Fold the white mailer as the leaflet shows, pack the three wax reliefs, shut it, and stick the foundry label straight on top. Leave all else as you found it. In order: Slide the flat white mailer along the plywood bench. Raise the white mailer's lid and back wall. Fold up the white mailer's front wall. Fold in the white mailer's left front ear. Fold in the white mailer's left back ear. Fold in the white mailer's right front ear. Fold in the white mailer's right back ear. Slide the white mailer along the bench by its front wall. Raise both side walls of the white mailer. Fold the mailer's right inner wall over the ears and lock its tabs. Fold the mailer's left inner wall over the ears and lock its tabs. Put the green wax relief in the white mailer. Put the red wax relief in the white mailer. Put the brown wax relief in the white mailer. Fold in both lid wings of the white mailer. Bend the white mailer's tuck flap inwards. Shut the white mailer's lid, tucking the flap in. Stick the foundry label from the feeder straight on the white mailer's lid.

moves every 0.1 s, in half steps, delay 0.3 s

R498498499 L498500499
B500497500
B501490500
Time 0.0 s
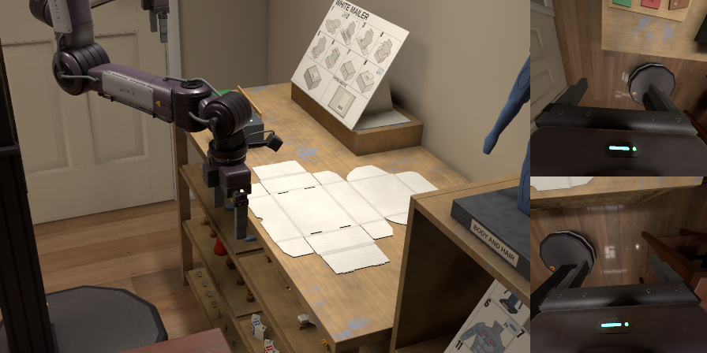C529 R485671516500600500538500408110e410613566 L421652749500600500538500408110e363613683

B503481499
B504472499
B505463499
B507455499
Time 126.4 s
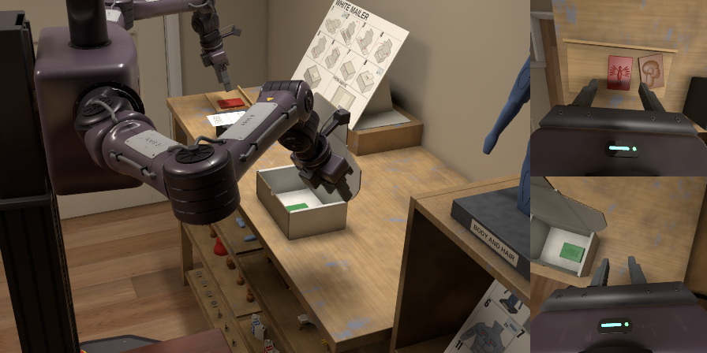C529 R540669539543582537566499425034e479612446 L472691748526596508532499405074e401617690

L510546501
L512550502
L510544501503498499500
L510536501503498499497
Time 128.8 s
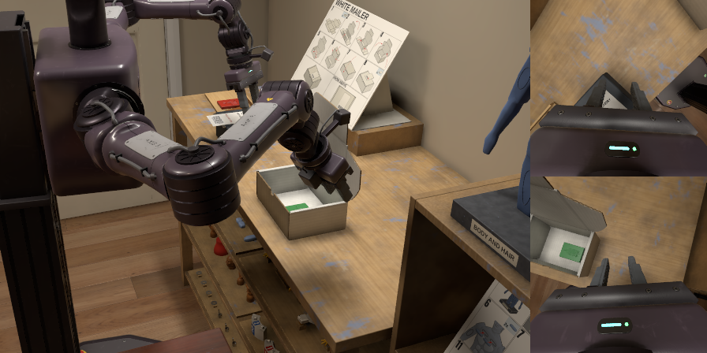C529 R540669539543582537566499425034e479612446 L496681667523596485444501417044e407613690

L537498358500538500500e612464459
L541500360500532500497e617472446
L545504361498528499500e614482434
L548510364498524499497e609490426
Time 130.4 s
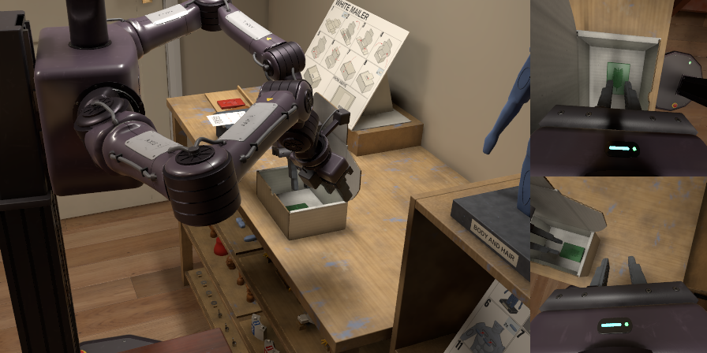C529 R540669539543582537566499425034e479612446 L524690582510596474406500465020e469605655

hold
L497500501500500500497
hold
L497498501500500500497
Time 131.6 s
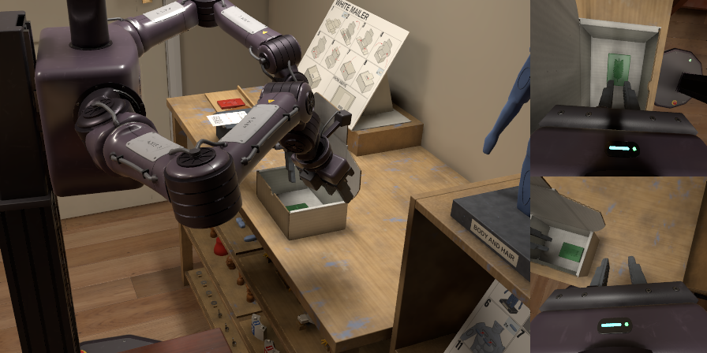C529 R540669538543582537566499425034e479612446 L520686590510596475407501464024e463603662

L452498638500470500500e390520559
L453500640500464500500e390524546
L457498642499460502500
L458500642501456503500
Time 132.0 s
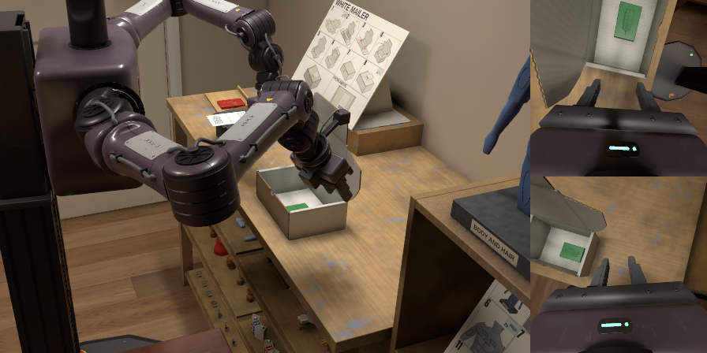C529 R540669539543582537566499425034e479612446 L509681619514596476413500451071e440603681

L461502641502454501500
L461500641502452501500
L461500641502452501500
L461500641502452501500
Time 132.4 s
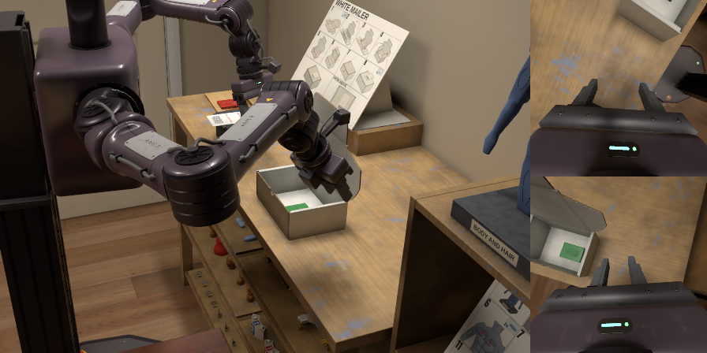C529 R540669539543582537566499425034e479612446 L499681650520596480431500428074e416610689

L460500643502452501500
L460500643502452501500
L462502644502452501500
L461504641502452501500
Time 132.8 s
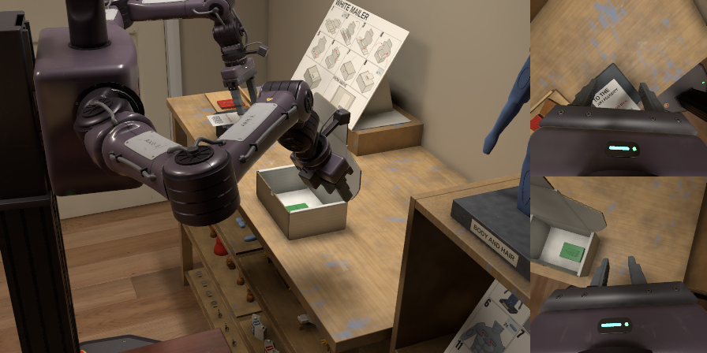C529 R540669539543582537566499425034e479612446 L490681681526596489461500408074e399618690

L462510639502454501500
L462518637502456501500
L463528635502458501500
L464540634502462501500e541486504
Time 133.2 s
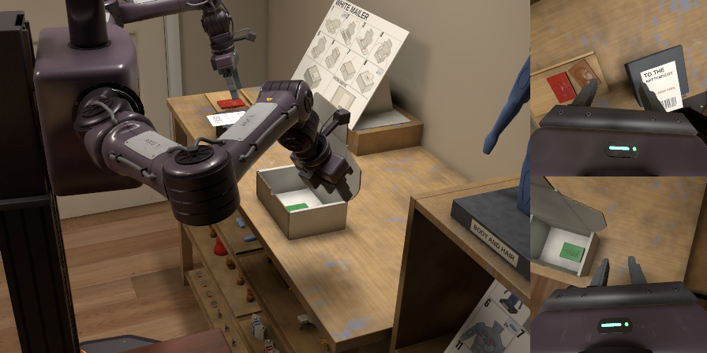C529 R540669539543582537566499425034e479612446 L482682713528596499496500400074e394620689

L472532598503472499500e540486501
L489510545
L497498508
hold
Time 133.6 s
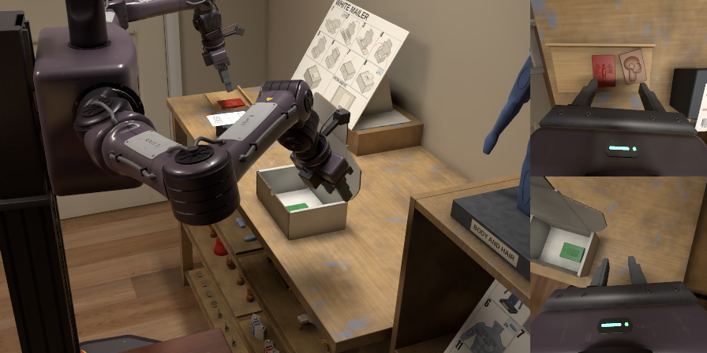C529 R540669539543582537566499425034e479612446 L473689742526596506527499404074e399619690

L501496498502500501500
hold
L501504498500500500497
L504522495500498500500
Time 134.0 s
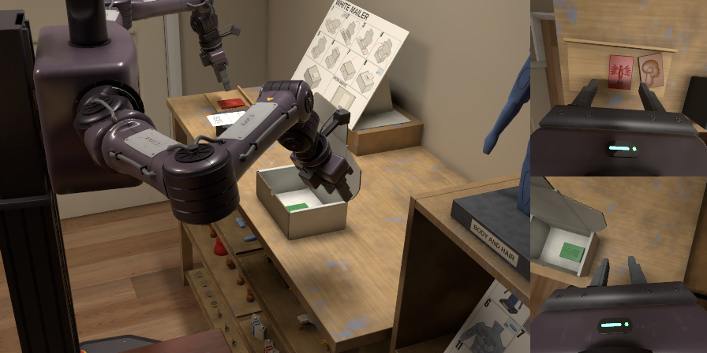C529 R540669539543582537566499425034e479611446 L471690748527596509532500405074e400618690

L508540494500496500500
L510542497
L510538501500500500497
L508532501
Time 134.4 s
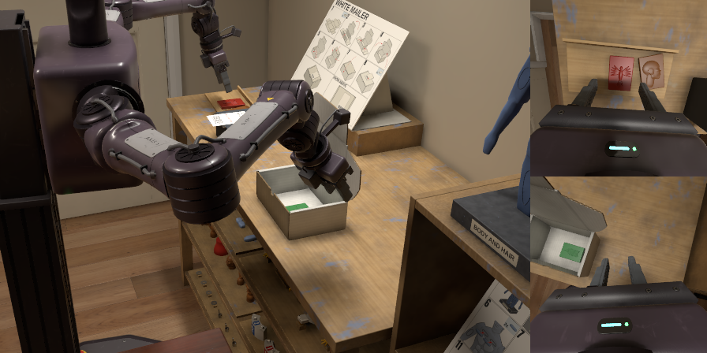C529 R540669539543582537566499425034e479611446 L472693748526596509533500405074e401618690

L506528500502500501497
L506522500
L504518499501500498497
hold
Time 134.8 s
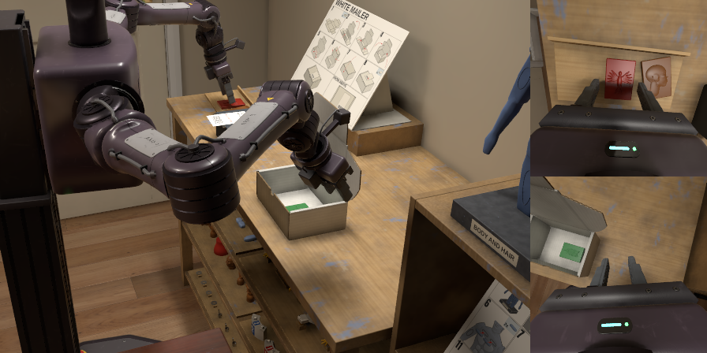C529 R540669539543582537566499425034e479611446 L474702748525596509533500406068e405619690

L498500499500500500497
hold
L499498497500500500497
hold
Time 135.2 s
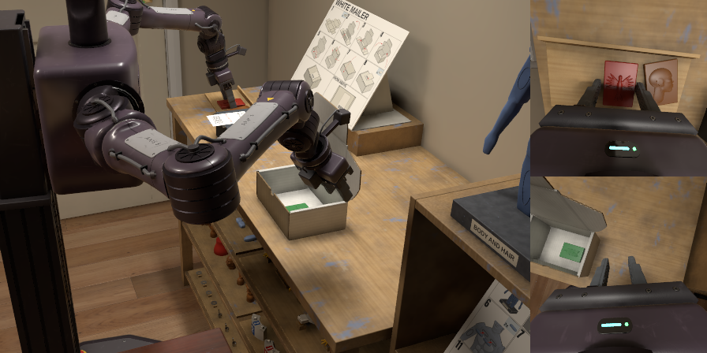C529 R540669539543582537566499425034e479611446 L475706749526596509534500406062e406620691

L499498497500500500497
hold
L500486494500502500497
L504440478500508500500
L508400454500516500500
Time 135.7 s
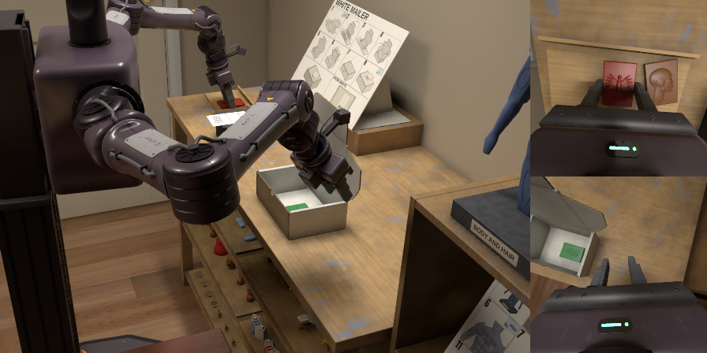C529 R540669539543582537566499425034e479611446 L475706749526596509534500406055e407620691

L514396424500526500497
L518416400500534500500
L525444380500540500500
L531466369500544500500
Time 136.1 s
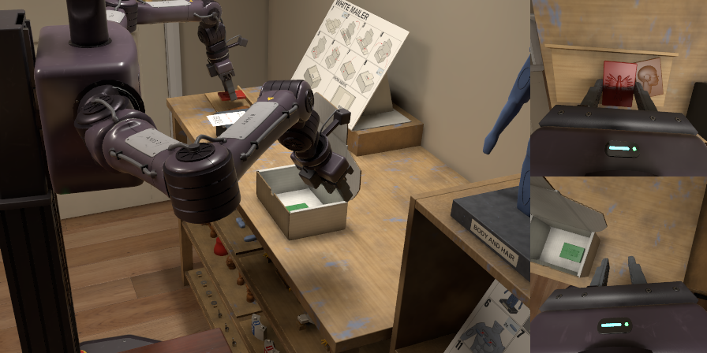C529 R540669539543582537566499425034e479611446 L477695744526596507528500404055e403619690

L535482360500546500500
L532492354499546502500
L533496353497546501500
L533496353498546499500
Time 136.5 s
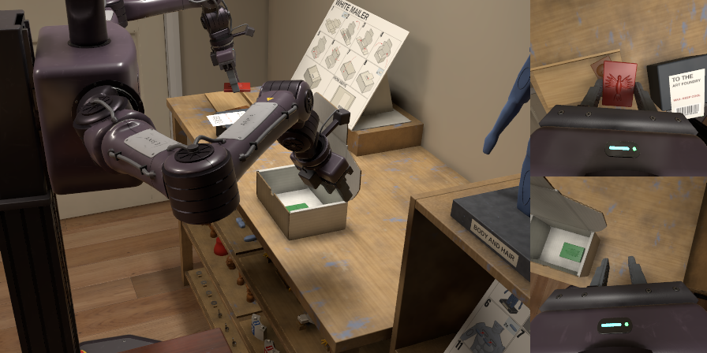C529 R540669539543582537566499425034e479611446 L482682720528596501499501400055e396619690

L532498354498544499500
L532498354498544499500
Re501500503 L532498354500546500500e565458497
L534496355500546500500e577450493
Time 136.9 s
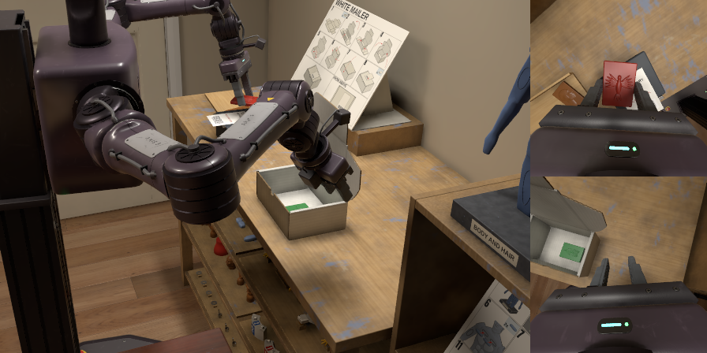C529 R540669539543582537566499425034e479611446 L490681689526596491465501406055e399618690

L534492349500548500500e592450486
L531498352499544502500e598462479
L533500357497540501500e604466469
L538498361498536499500e611470456
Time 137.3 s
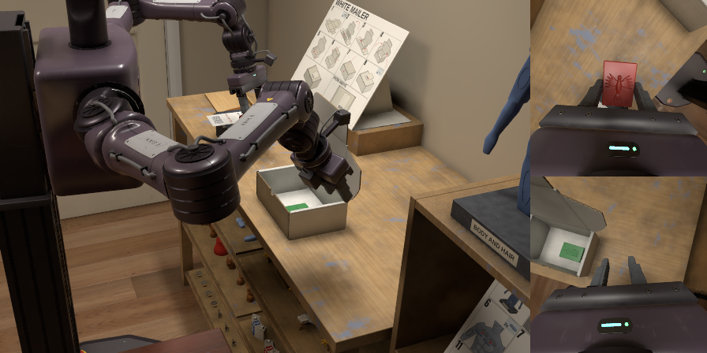C529 R540669539543582537566499425034e479611446 L498681658522596483437501423055e412612690

L542500362498532499500e613476444
L544504363498528499500e613482432
L548510364499524497500e608488421
L550520369499518497500
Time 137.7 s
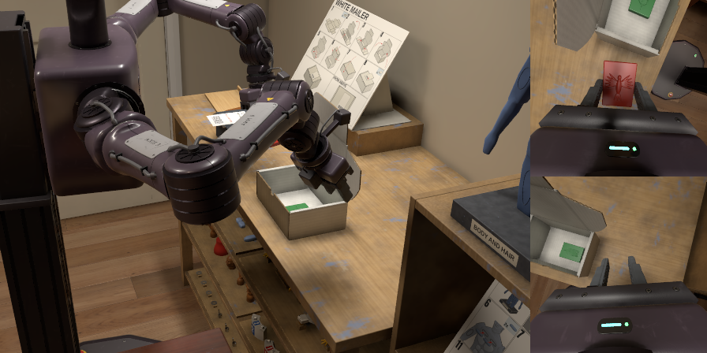C529 R540669539543582537566499425034e479611446 L506681627515596478416500446055e435604683

L551536378500512500500
L546544393500508500500
L526530439
L508508484
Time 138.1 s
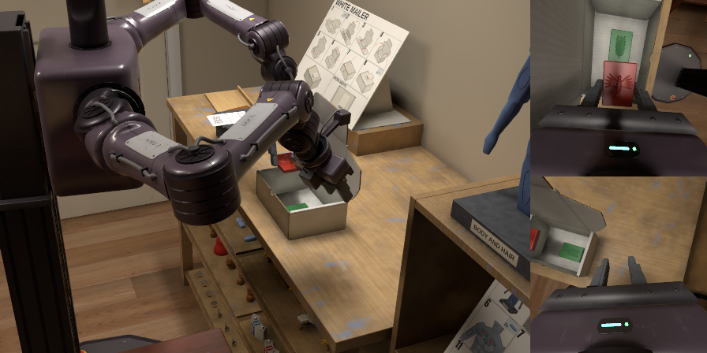C529 R540669539543582537566499425034e479611446 L517684597510596475407500462055e459601667

hold
hold
hold
hold
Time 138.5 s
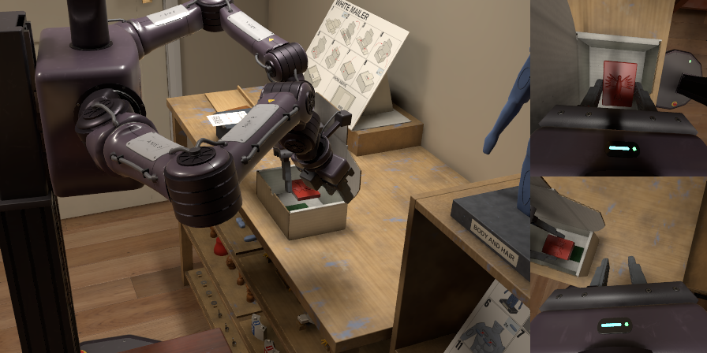C529 R540669538543582537566499425034e479611446 L524690582509596475406500466055e470605654

L499500504
L497500508
hold
hold
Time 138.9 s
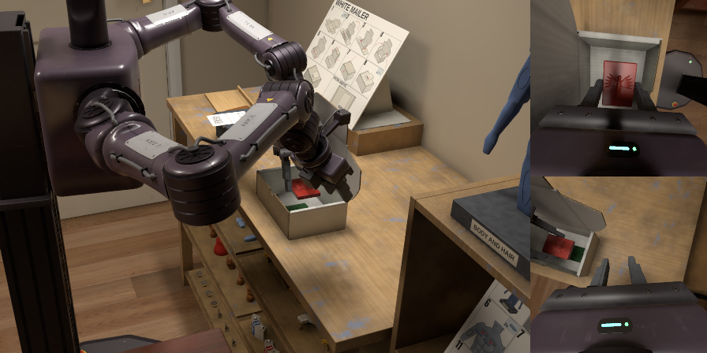C529 R540669539543582537566499425034e479611446 L524690582509596475406500465055e470605655

hold
L496524499498500499490
L496550499498500499490
L496554499498500499490e509522493
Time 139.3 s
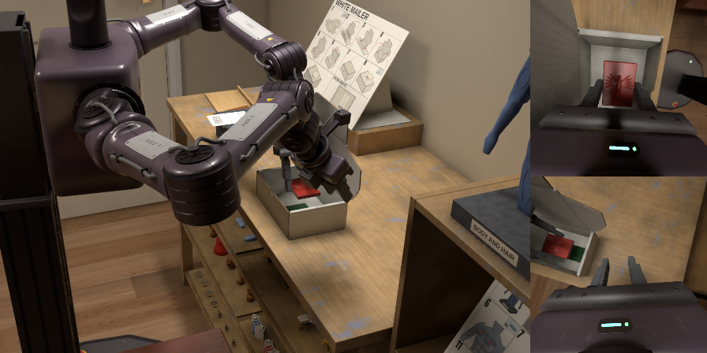C529 R540669539543582537566499425034e479611446 L524690583510596475406500465055e469605655

L498542499e506516494
L497532501
L496522501500500500519
L497510501
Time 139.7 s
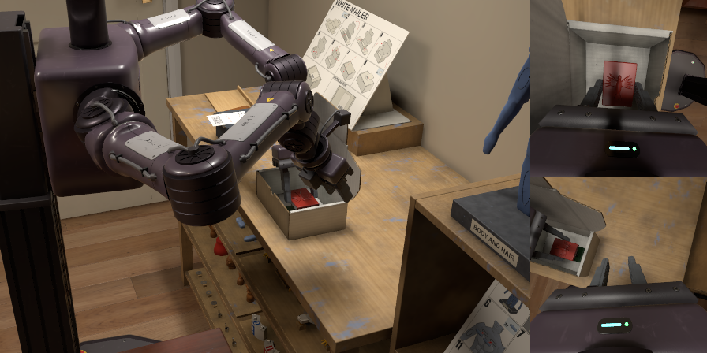C529 R540669539543582537566499425034e479611446 L524699583509596474406500466055e470609655

hold
hold
L496490505
L489448519
